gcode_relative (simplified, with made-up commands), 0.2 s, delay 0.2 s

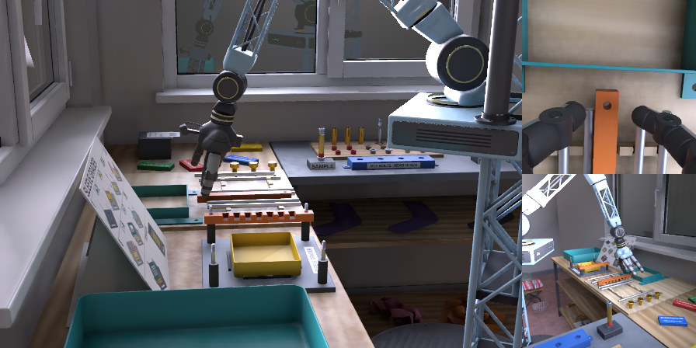R 663 219 76, 24 6 -97, 50 -86 7, 44, tips 0 -35 176, 30 125 156, 0 33 178, -30 125 157. Base. Camera -197 1828 627, 38 -88 -28, -92 -40 0

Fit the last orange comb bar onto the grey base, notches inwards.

G91 G1 X0.3 Y0.6 Z-9.9 A0.0 B-0.3 C0.2 S44.9
